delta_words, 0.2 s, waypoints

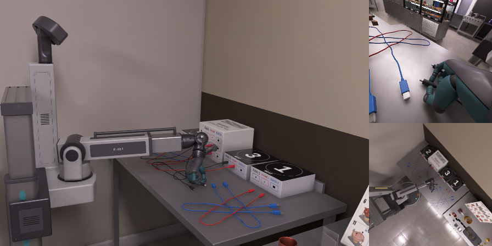R 100 685 1555, 33 92 -22, -66 6 -75, 0, tips 17 36 103, 22 58 103, 6 33 81, -8 30 73, -17 31 64. Base. Camera 683, 1 24 97, 100 -3 0

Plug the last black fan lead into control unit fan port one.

R up 18 away 3 ccw 1t501505497i498494496m500499496r500499496l501499496 B500500500
